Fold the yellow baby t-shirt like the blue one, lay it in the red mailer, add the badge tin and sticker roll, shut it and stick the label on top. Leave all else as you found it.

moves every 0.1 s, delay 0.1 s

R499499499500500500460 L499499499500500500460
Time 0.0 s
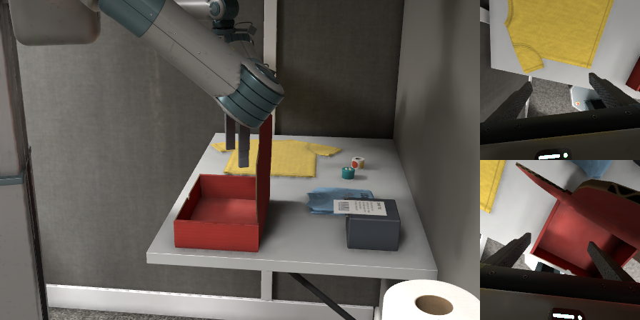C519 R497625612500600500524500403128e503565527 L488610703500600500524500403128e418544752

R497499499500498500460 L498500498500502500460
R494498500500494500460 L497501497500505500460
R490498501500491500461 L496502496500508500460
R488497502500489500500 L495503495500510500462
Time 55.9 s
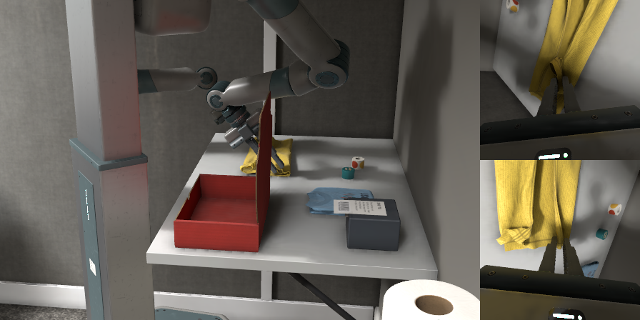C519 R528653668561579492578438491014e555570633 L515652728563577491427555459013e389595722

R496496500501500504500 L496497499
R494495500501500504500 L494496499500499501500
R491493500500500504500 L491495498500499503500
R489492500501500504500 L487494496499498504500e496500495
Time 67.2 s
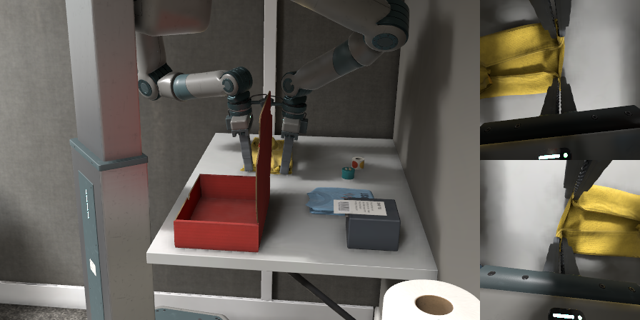C519 R532657671489599508513493599005e583543611 L506657677514599506488508401005e434600728

Le534480534
Le535479531
Le536477529
R499498500 L498498501e528481522
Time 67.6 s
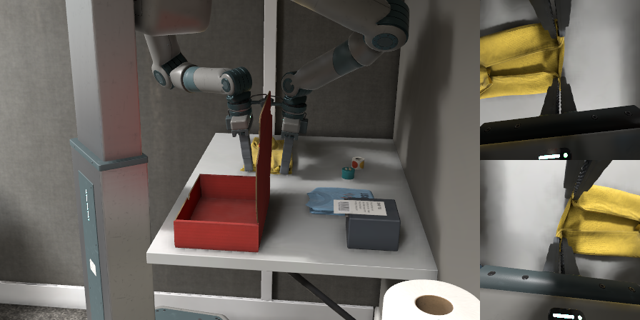C519 R532657671489599508513493599005e583543611 L507657677514599506488508401005e449591742

R499492501 L498493502e517487515
R500486502 L498487502
R500481503 L499482503499500500500
R500478504500500501500 L499479504
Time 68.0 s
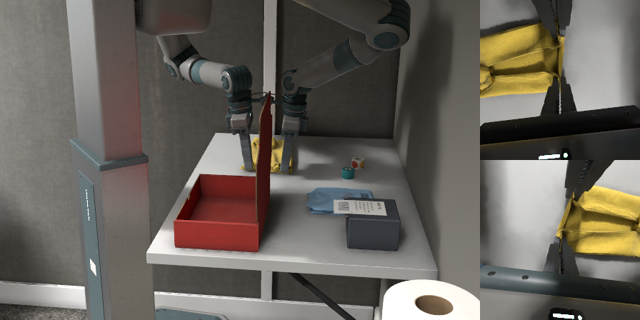C519 R532654672489599508513493599004e584541611 L506654677513599505488507401005e453588746

R499477505 L499479505
R500476508499500501500 L500478507499500500500
R501476510 L501477509
R500476512 L501477511
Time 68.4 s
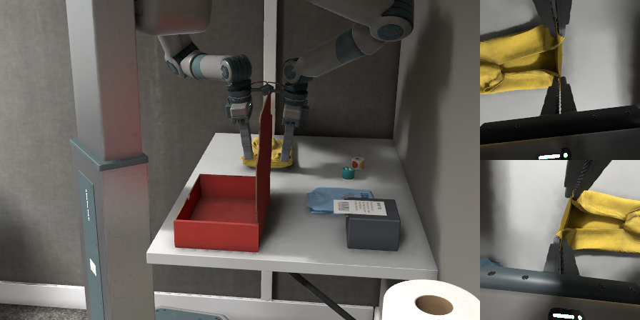C519 R532647674488599508513494599004e586537612 L506647679513599505488506401005e454586748

R501476513 L501477513499499499500
R501476515499500501500 L500478514
R501476517498500501500 L501478516498500499500e500485520
R501476522498500501500 L502478520
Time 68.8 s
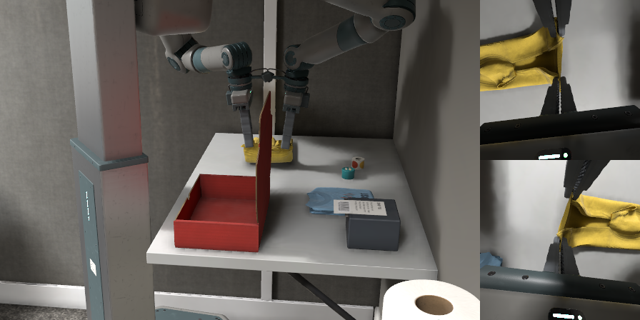C519 R532638679487599507513495599004e587530616 L507638684514599503489505401005e454582754

R502476527497499501500 L503479525497501500500
R503476532497499501500 L503479530496500500500
R504477536497499501500 L503479533496500500500
R503480539497500501500 L503481536497500500500
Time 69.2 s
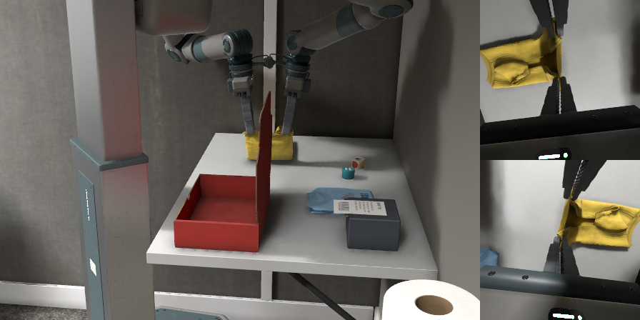C519 R534630687486599504512498599004e586525623 L508632692514599500488502401005e452577762

R503483539497500501500e488489534 L504485536497501500500
R498501495500500500500e501501497 L500499500500500500500
hold
R498507478502500499500
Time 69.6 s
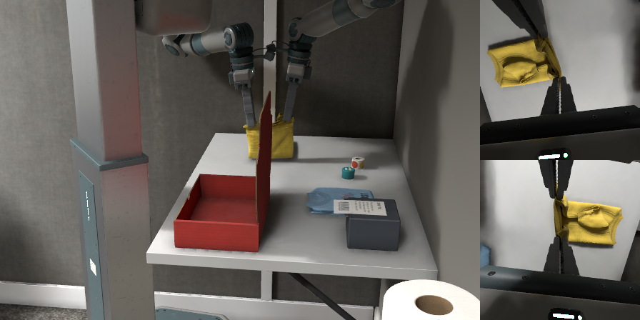C519 R534625698485599501512501599004e583521632 L509629696514599498488500401004e450573766

hold
L500499499499500500500
hold
hold
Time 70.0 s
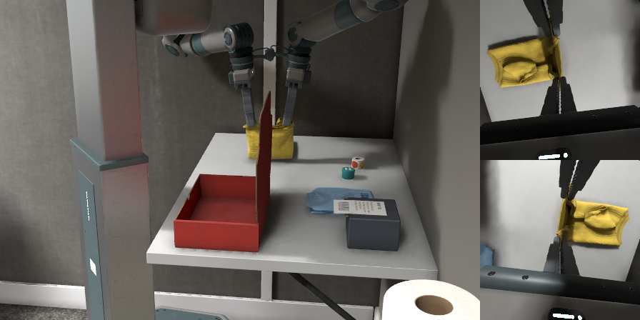C519 R534627693486599502512500599004e585523628 L509629696514599498488500401004e450573766

hold
hold
Le496505496
Le489513489
Le483522482
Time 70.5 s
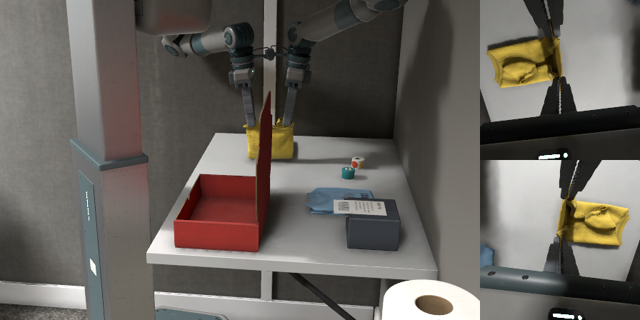C519 R534627693486599502512500599004e585523628 L509629696514599497488499401004e450574766

Le481525477
Le480526474
Le481525472
Le482524471
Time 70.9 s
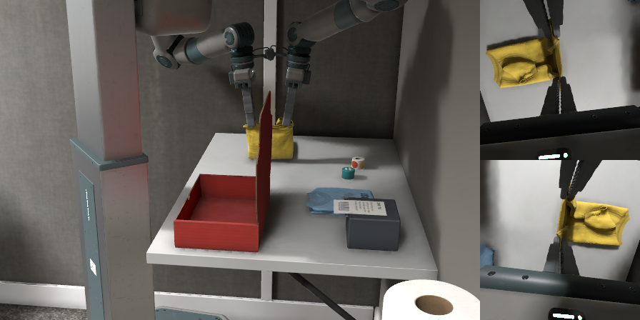C519 R534627693486599502512500599004e585523628 L509629696514599497488499401004e443582758

Le483523469
Le487517476
hold
hold
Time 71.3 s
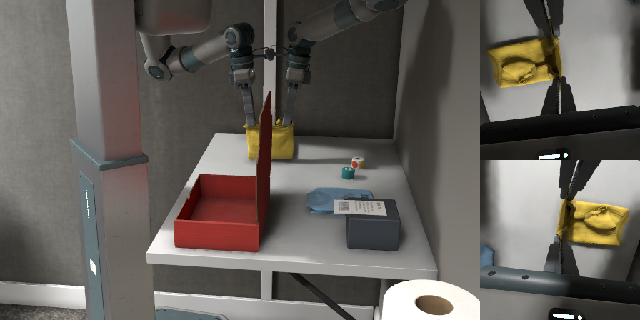C519 R534627693486599502512500599004e585523628 L509629696514599497488499401004e437590748

hold
hold
R500500504 L500499504500499498500
R500499509 L501499509501498497500
R501499515501500500500 L501500515501497496500
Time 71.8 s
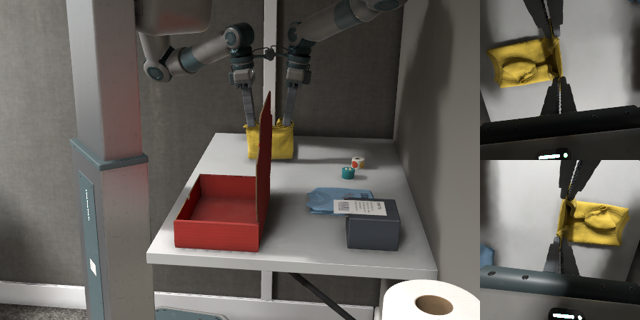C519 R534627693486599502512500599004e585523628 L509629697515599497488499401004e436590747

R502500519 L502500518501496495500
R502500522502501499500 L502501522501496494500
R502501524502501499500 L503501523502495493500
R502501526502501499500 L503501525502495493500
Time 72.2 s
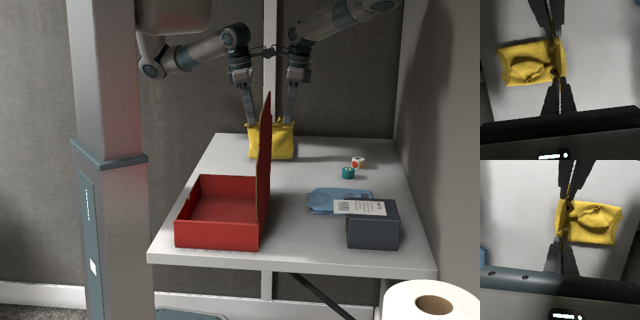C519 R535627701486599503512498599004e582524633 L510629704521598500493501400004e429588752

R503502527502501499500 L503502525502494494500
R503503527502500499500 L502503524501494494500
R503504525503500498500 L502504524501494495500
R502506523 L502504522501495495500
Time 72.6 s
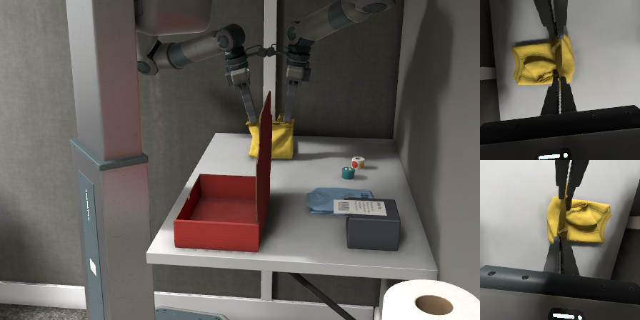C519 R536628710487599505513497599004e580525638 L511630712528596503499503400004e423586755

R502506521 L502505519501495496500
R502506519502501499500 L502505516501495496500
R502505515 L502504513501496497500
R501503509 L501502508
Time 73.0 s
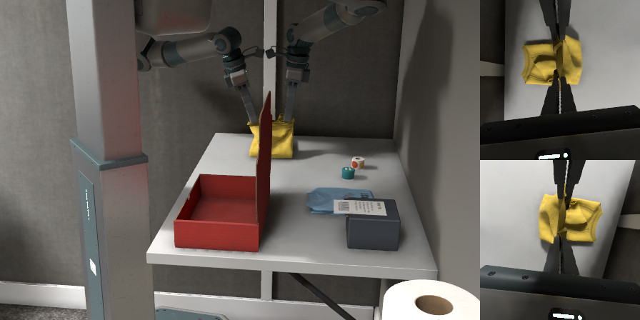C519 R537631718488599507513495599004e576528643 L512632719532594505505504400004e418584757

R500501503501500499500
hold
hold
hold
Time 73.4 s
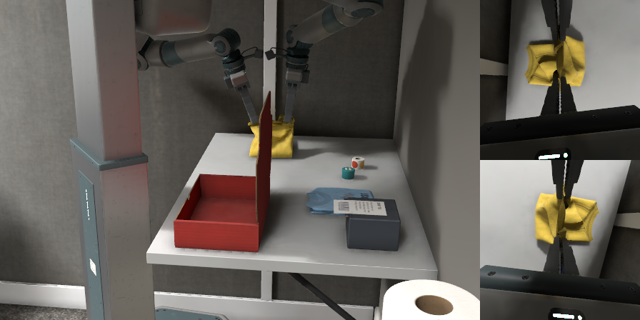C519 R537632720489599508513493599004e575529644 L512633722534594506507504400004e416583758

hold
L500499499
R501499498 L500499498
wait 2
L500499498
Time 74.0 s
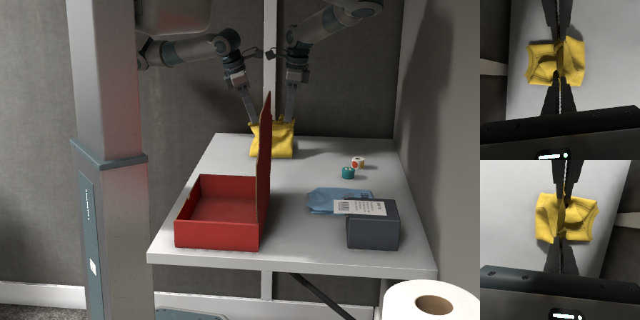C519 R537632720489599508513493599004e575529644 L512633722534594506507504400004e416583758

hold
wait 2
Le498509489
L500498499e493517476
L500499498e491523466
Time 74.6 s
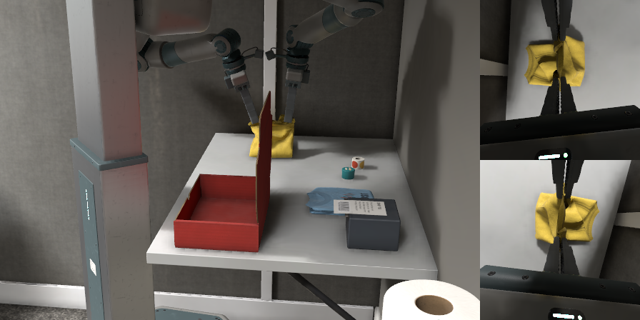C519 R537632720489599508513493599004e575529644 L512633721533594506507504400004e416584757

Le491523461
Le492523459
Le494522457
Le496517466
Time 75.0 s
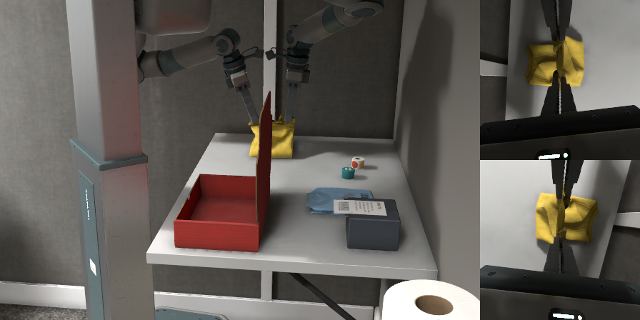C519 R537632720489599508513493599004e575529644 L512633721534594506507504400004e412594741

hold
hold
hold
hold
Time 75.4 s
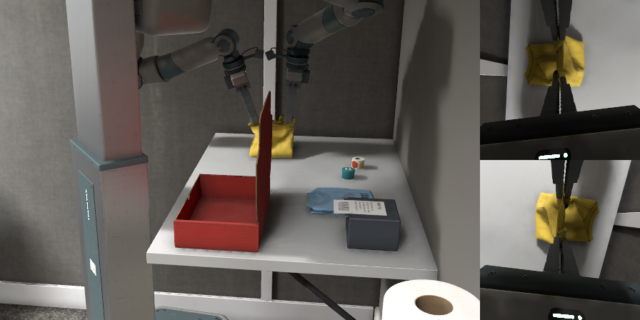C519 R537632720489599508513493599004e575529644 L512633721534594506507504400004e411596736

L500499500
R500500504 L500499504500500501500
R501502510 L501501510500501502500
R501504516 L502503516500502503500
R501506519e487505516 L502505520500503503500
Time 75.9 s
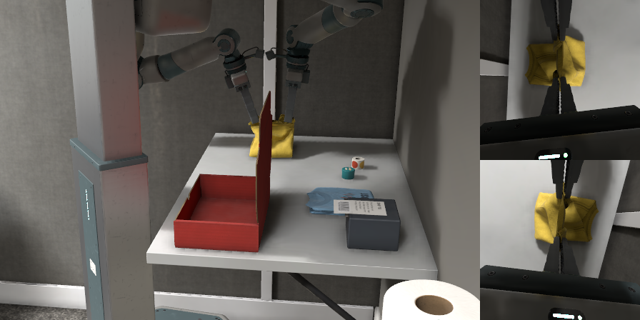C519 R538632722489599508514493599004e574529645 L512633723533594506507504400004e412595737

R501507521 L502507522500504503500
R502509521 L502508522500504504500
R502511521 L502510521500504504500
R502512519 L502511520500504505500
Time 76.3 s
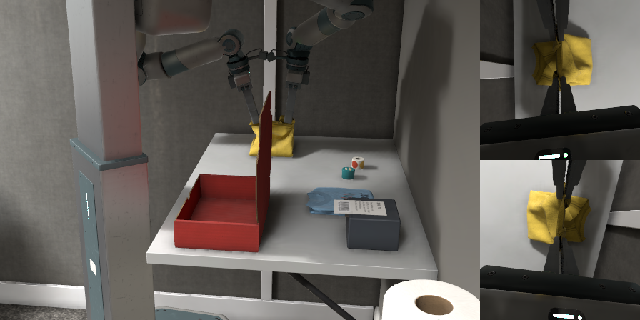C519 R538635729489599508513493599004e569531651 L513636731529596505502504400004e413593743

R502514518 L502512518501504504500
R502515516501500501500 L501514517501504505500
R501518514 L501516515501505504500
R502518513 L501517513501504504500
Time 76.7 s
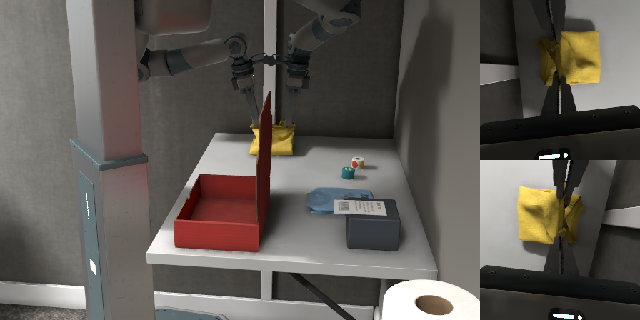C519 R539641737488599508513494599004e562538656 L514641739523597504496505400004e416590748

R501518510 L501518510501504504500
R501517509 L501517508501503504500
R500516506500500500500 L501515506500503503500
R500513504 L500513504500503502500
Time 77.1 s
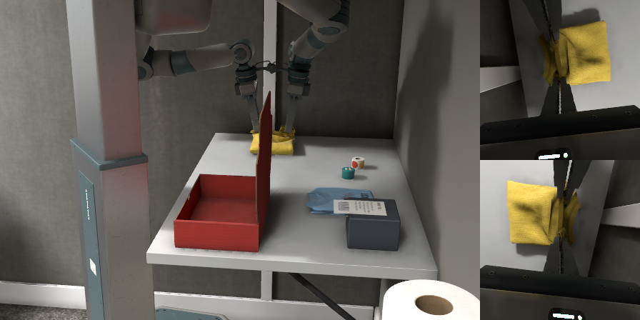C519 R540648741487599508514493599004e555543660 L515648743518598504491505401004e419590749

R500508501 L500508502
R500503500501500500500
hold
hold
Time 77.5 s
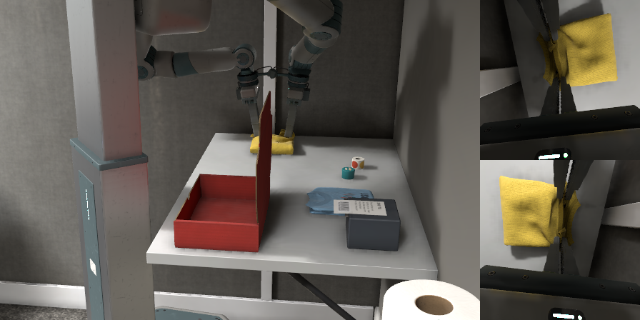C519 R540651742487599508513494599004e553545661 L515651744517599503488505401004e419589749

hold
R500499500501500500514 L499500500501500501513
R500500501 L500500501502500501500
R500500502 L500501502503500501500
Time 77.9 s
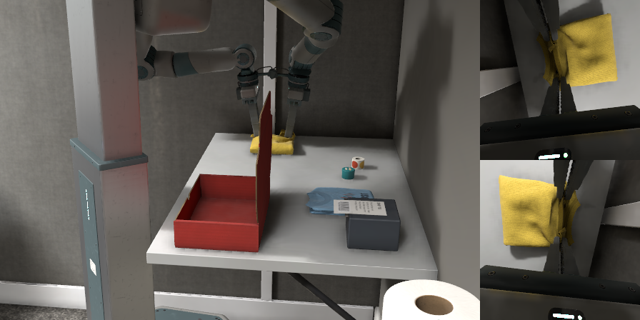C519 R540651742487599509514493599007e553545660 L515651744517599503488505401011e419589749

R499500503502500500500 L500500503503500500500
R500500504503500499500 L500500505504500500500
R500500505504500499500 L500500507504499500500
R501500507505501499500 L501500508504499500500
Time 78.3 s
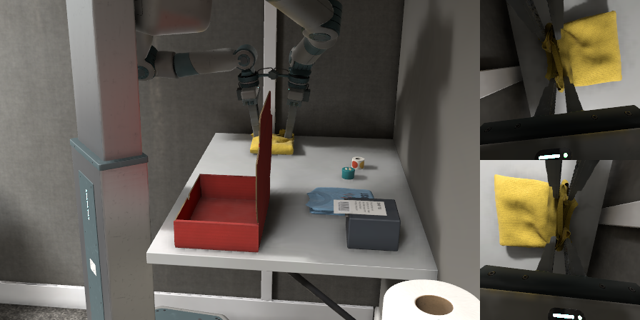C519 R540652744487599511514490599018e553546660 L515652745516598507488509401017e420590749

R501500508505501499500e499500501 L501500509504499499500
R501499508505501499500 L501500509505499499500
R500499508505501499500 L501500509505499499500
R500499506505501500500 L501499507505500499500
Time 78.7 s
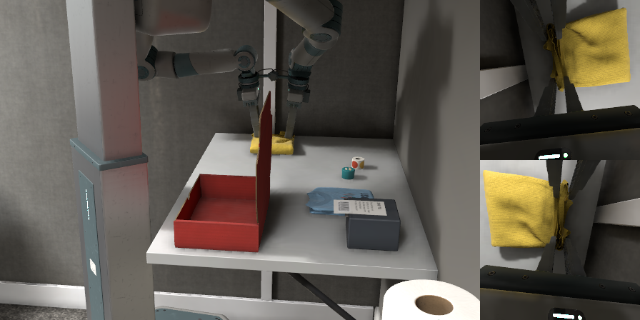C519 R541652747488598516514485598018e553546660 L515652748516598512490514401017e420590749

R500498503505500500500 L501498505504500500500
R500495500503500500500 L500495501502500500500
R500491498500500500500 L500491499500500500500
R500486497498500500500 L499486497499500500500
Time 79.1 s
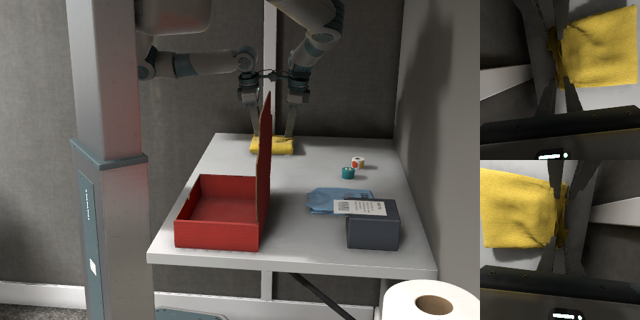C519 R541651749489597522515480597018e555545659 L516651751517597516490518402017e420589750

R499482496 L499483497498500500500
R499482495498499500500 L499483496
R500484493497499500540 L499485495498500500540
R499489492496499501540 L499489493497501500540
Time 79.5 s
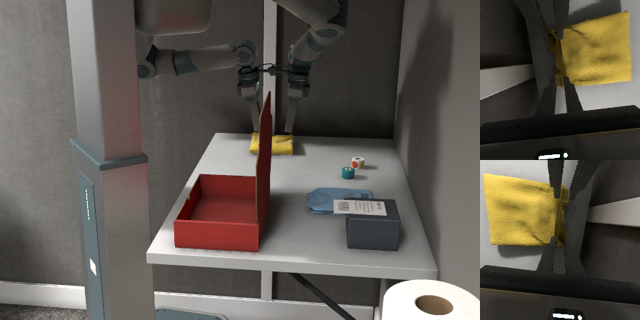C519 R541646748489598519514483597018e557542659 L516646750517597515490516402017e420589751

R498492491496500501540 L499493492496501501540
R497496487495500501540 L498495489496501501540
R497497484495499501540 L498496485495501501540
R498497480495499501523 L498497481495501501531
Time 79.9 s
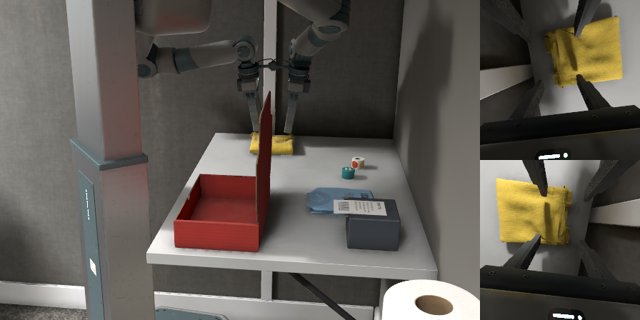C519 R540644745488598515514487598097e558540659 L515644748516598510489512401088e420588752

R497497478495499500500e506494498 L497498478495500501500
R497497475495499500500 L497498476495500501500
R496498474495499501500 L497498474495501500500
R496498471495499501500 L496498472495501500500
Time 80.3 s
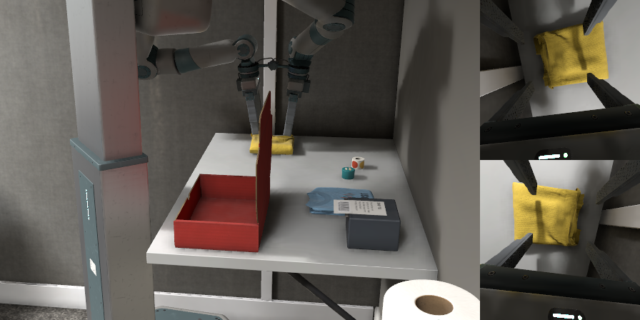C519 R539643738487599508513493599120e561538657 L514643741515599504489506401119e421589750

R496499471495500501500 L496498472495501500500
R498499478496500500500 L497499480
L499499489
hold
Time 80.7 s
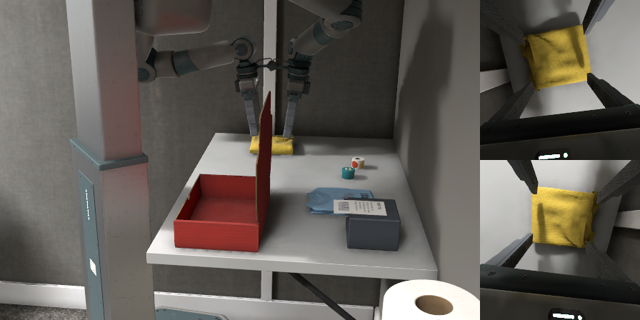C519 R538643729487599502513499599120e565537653 L513643732515599498487500401119e420591747

hold
hold
R499503499 L500503499500500501500
R499507500 L500508499
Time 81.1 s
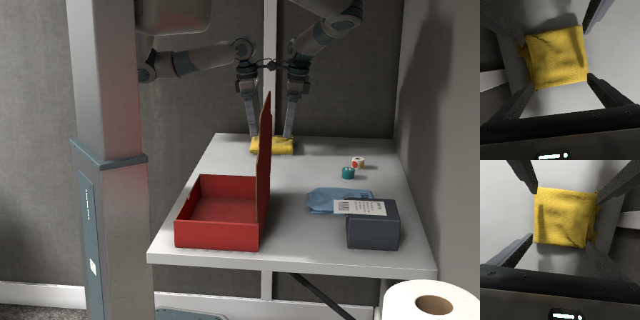C519 R538643729487599502512500599120e565537653 L513643732515599498487500401119e420591747

R499513500 L501513500
R499516501 L501516500501500502500
R499517501500500499500 L501518500
R498517502 L502518500
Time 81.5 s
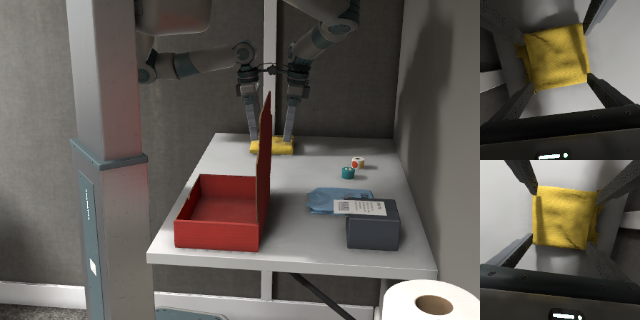C519 R538647729486599502513500599120e563540654 L514647732514599498487500401119e421592746

R499515501 L501516501500500501500
R499512500 L501513500500500501500
R499508500
hold
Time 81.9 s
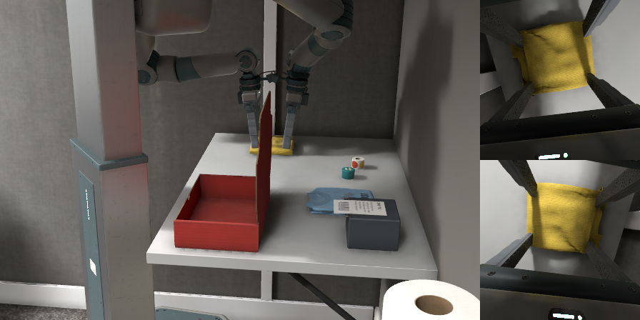C519 R538653730487599501512500599120e558545655 L514654732512599498487500401119e422593744

R500500499 L500500499
hold
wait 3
R500500499 L500500499
R500501499 L500501499
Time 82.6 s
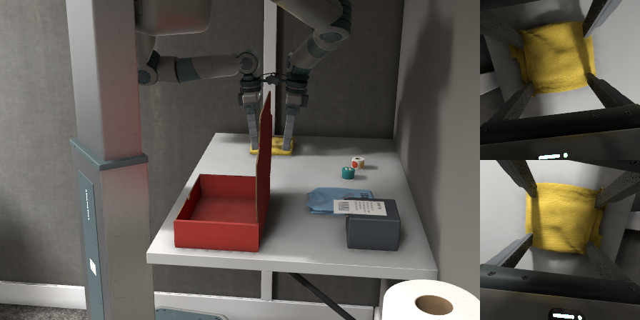C519 R538654730487599502512500599120e558545655 L514654732512599499487500401119e422593744

R499501499
L500501499
R499501498 L500501498
L500501498
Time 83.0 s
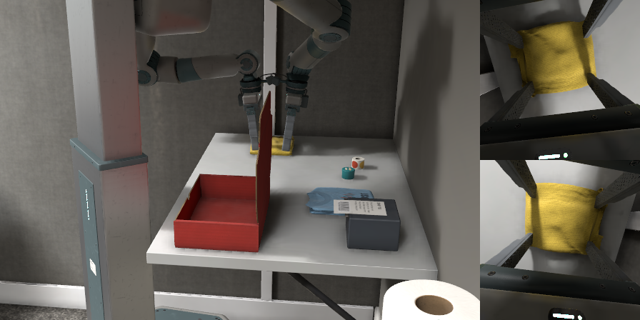C519 R538654730487599502512500599120e558545656 L514655732512599499487500401119e422593744

L500501499
R500501499 L500501499
hold
hold
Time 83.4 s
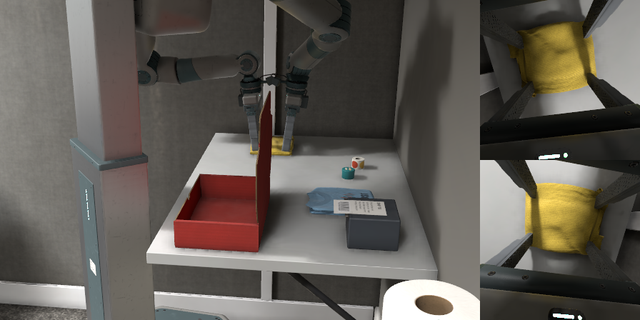C519 R538655730487599502512500599120e558546655 L515655732512599499487500401119e422593744

hold
hold
R500496498500503499500 L500497499500500500490
R500492498499505499500 L499494499500500500490
R501488498499508499500 L499490499500500500490
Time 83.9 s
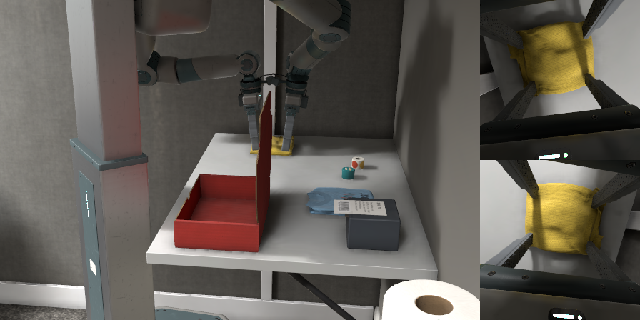C519 R538654730488599502514500599120e558546655 L515655732512599499487500401110e422593744

R502486498499509500500 L499488499
R503484497499511500500 L500486498
R504484496499512499500 L500486498
R506485495498513499500 L500486498
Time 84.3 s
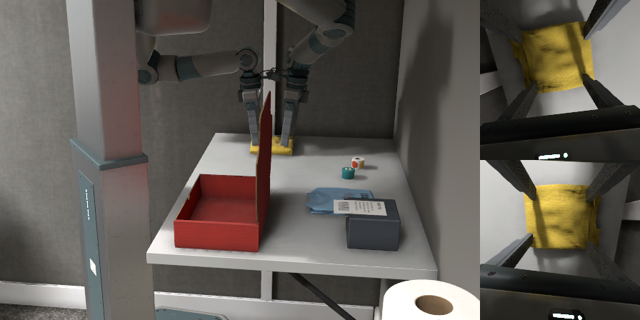C519 R538650730488599502526501597120e560543655 L514651732512599499487500401100e422593745

R507486495498513499460 L500487498
R507489495498515499460 L500488498
R508492494499517498467 L500491498500500500460
R511494492500519498500e509493494 L499493497500500500460
